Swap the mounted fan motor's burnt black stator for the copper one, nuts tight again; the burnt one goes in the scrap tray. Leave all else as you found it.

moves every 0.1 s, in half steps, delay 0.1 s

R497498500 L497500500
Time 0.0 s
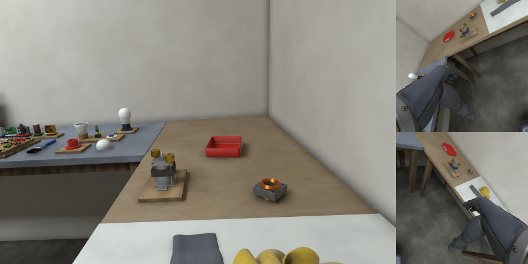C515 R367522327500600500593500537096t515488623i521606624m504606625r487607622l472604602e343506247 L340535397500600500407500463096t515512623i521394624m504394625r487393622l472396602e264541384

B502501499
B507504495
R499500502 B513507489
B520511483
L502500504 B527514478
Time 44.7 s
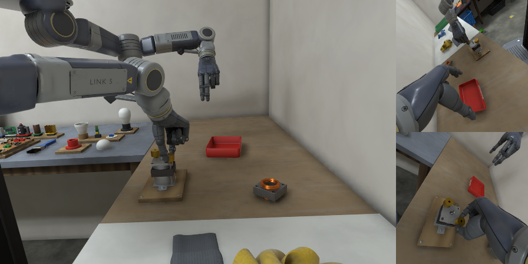C515 R477554406501600499516500599007t516531624i516564625m507544564r490541557l478541552e433500317 L503527488500600500502500600096t515512623i524395624m506394625r490460566l479461560e433481504

R497500498499406502500
R496498499502420501500t500511497i501489497
Rt500501500i500499500m500499500r501500500l500499500e513482538
R496498499500514500500t500499500i500501500
R497500498498560499500t500498500i500503500
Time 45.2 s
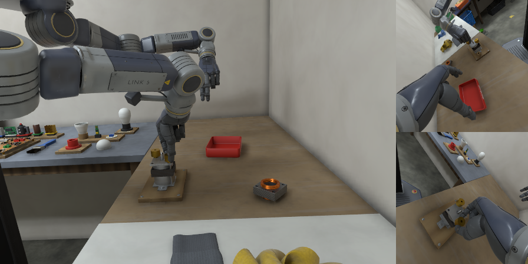C515 R477554406500600500460500592009t516530624i515565625m507544563r490542556l478541551e437497327 L504528488500600500502500600096t515512623i524395624m506394625r490460566l479461560e433481504

R497500498498586499500t500498500i500503500
R497498498500590500500
R497498500501586498500e477520458
R496500502501584498500e467550487
R496498502502586501500t500498500m500500502r499499501l501500501e463566508
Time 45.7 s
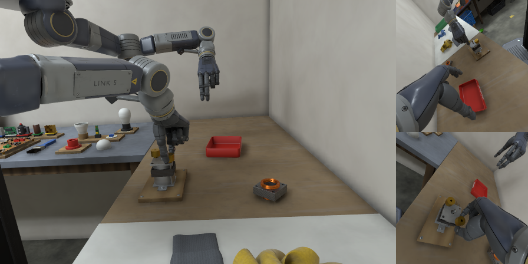C515 R477554406500600499536501593013t516528624i515569625m507544563r491542556l478541551e429505314 L503527488500600500502500600096t515512623i524395624m506394625r490460566l479461560e433481504

R498496499500590500500t500497500m500500506r499500503
R498498499498592499500m500500508r500499504l501499505
R500498497500596500500r500499507l500499504
R500500497500602500500i500501500m499500505
R500500497498606499500t500502500i500498500m499500504r500500505l500499505e511506588
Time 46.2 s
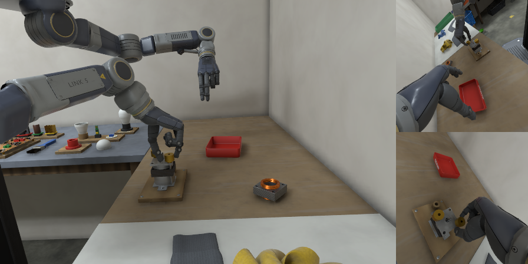C515 R477554406499600501594500533016t515525624i515569625m507543571r490540562l478540556e425515325 L503527488500600500502500600096t515512623i524395624m506394625r490460566l479461560e433481504

R498500499497610500500t500505500i500496500
R498498499497608500500
R494500498497572500500t500501500i500495500
R494500498497528500500t500498500i500495500
Rt500505499i500495499l500500499
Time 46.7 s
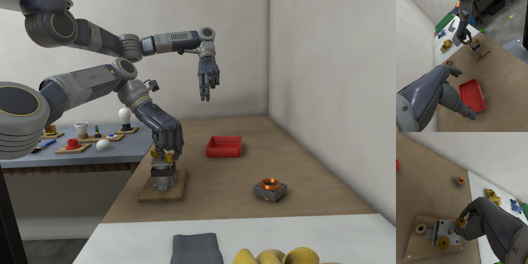C515 R477554406500600501588500452011t515528624i515566626m506543574r490541566l478539560e427514345 L503528489500600500502500600096t515512623i524395624m506394625r490460566l479461560e433481504

Rt501514497i502487496m500500497r500500497l501500497
R496500499500500500500t502521493i503481492
R497498498500498500500t501520493i503480492m500500497
R497498498500492500500t501521493i503479493m500500497r500500497l501501497e505494491
R498498499500458500500m500500497e502500458
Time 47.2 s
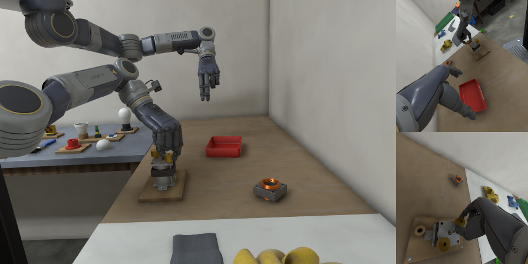C515 R477554406500600500588500453008t516531624i515564625m506543571r490540563l479539557e427514344 L503527488500600500502500600096t515512623i524395624m506394625r490460566l479461560e433481504

R498498499500416500500m500500497r500500497
R497498498500396500500m500500497r500500497l500500498e489508404
R497500498500392500500
R497500498500396500500i504479492m500500497r499501497l500500498e494488421
R497500498500402500500
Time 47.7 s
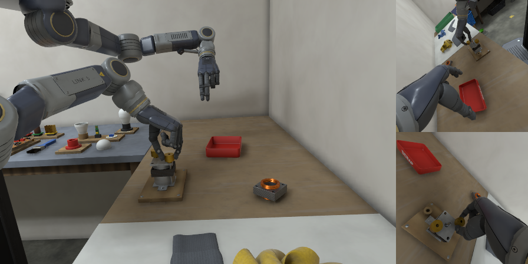C515 R477554406500600499594500533008t516531624i515564625m506544567r491540559l479540553e425514322 L503527488500600500502500600096t515512623i524395624m506394625r490460566l479461560e433481504

R497500498502406501500m500500497l500501498
R497500498502412501500
R497500498502416501500i502480492m500501498r500501499l500501499
R497500498500416503500
R497500498499416502500
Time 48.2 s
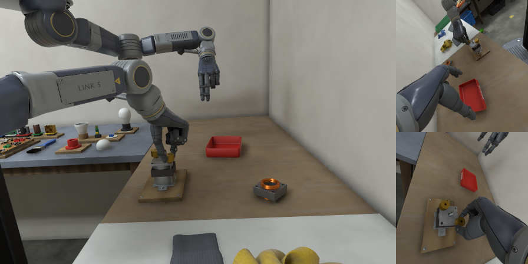C515 R477554406500600500537500593008t515531624i515564625m506544563r490542557l478541551e429507316 L503527488500600500502500600096t515512623i524395624m506394625r490460566l479461560e433481504

R498500499500414500500r500501499l500501500
R498500499500406503500
R497498498502412501500t501513496i502486496
R496498499503452500500t500503499i500497499l500499500e521474545
R496498499500502500500t500499500i500501500r500499501
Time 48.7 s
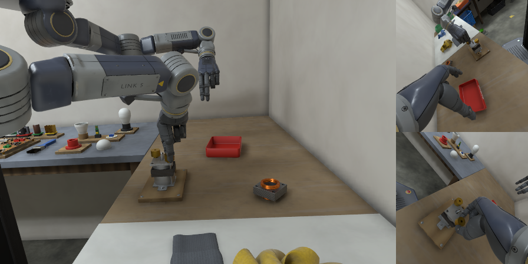C515 R477554406500600500460500592008t515531624i515564625m506545563r490543556l478542551e436500330 L503528488500600500502500600096t515512623i524395624m506394625r490460566l479461560e433481504

R497500498498552499500t500498500i500503500
R497500498498584499500t500497500i500504500
R497500498500594500500
R496498499500596500500e457552468
R496498502500594500500e455560492
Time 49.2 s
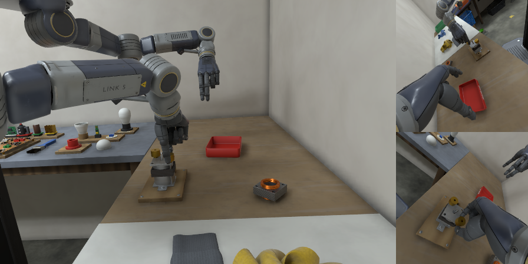C515 R477554405500600499520501598015t515527624i515569625m506545563r490542557l478541551e428509317 L503527488500600500502500600096t515512623i524395624m506394625r490460566l479461560e433481504

R499498502501590498500t500499500m500500501r500500501l501500501
R500498500501590498500t500498500m500499505r500498503l500500503
R498498499500594500500m500498507r500499506l501499503
R498498499500598500500m500499507l501498506
R498500499498604499500m500500505r500499503e507510572
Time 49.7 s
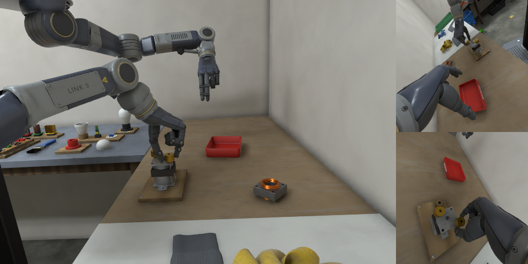C515 R477554406499600501588500547016t515525624i515569625m506543568r490540561l478540554e422519324 L503527488500600500502500600096t515512623i524395624m506394625r490460566l479461560e433481504

R498500499498608499500t500503500i500496500m500501505r500500504l500499505
R498498499498610499500t500504500
R496500499497602500500i500495500e515476599
R494500498497562500500t500499500i500495500
Ri500495500
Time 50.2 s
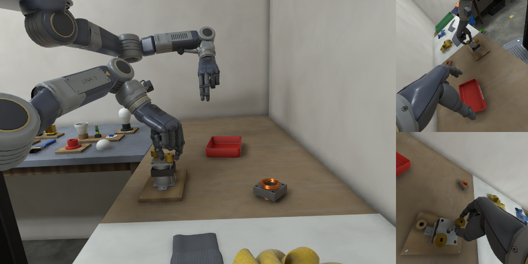C515 R477554406501600501590500456012t515528624i515566625m506544574r490540566l478539560e425516345 L503527488500600500502500600096t515512623i524395624m506394625r490460566l479461560e433481504

R497500498499500502500t500503499i500496499
R497500498499494502500t501513497i502489496m500500497r500500498l501501498
R496498499500492500500t502520494i503482493r500500497l501500497
R496498499500484500500t502520494i504481493m500500497l501501497
R498498499500448500500i503480493m500500497r500500497l501500497
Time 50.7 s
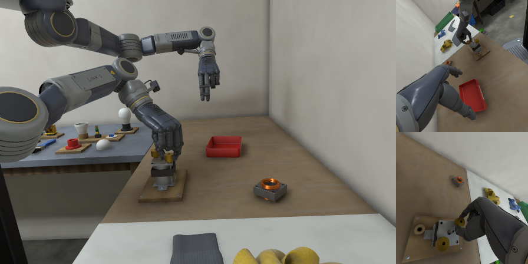C515 R477554406500600500590500457009t516530624i515563625m506544572r490540564l479539558e425517344 L503527488500600500502500600096t515512623i524395624m506394625r490460566l479461560e433481504

R498498499500412500500t501519494m500500497r500500497e491514418
R496498499502396501500t502519494m500500497l500500498
R496500499502394501500m500500497r500500497l500500498e491500416
R496500499500396500500
R496498499500400500500m500500497r500501497l500501498
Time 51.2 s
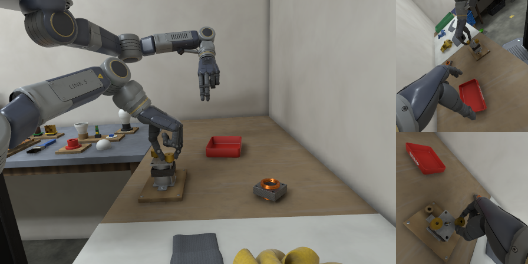C515 R477554406500600500592500540008t515530624i515563625m506544567r490540560l479539554e422518322 L503527488500600500502500600096t515512623i524395624m506394625r490460566l479461560e433481504

R496500499502406501500
R497500498502410501500m500500497l500501498
R497500498500410500500
R497500498500410500500m500501498r499501499l500501499
R497500498499410502500
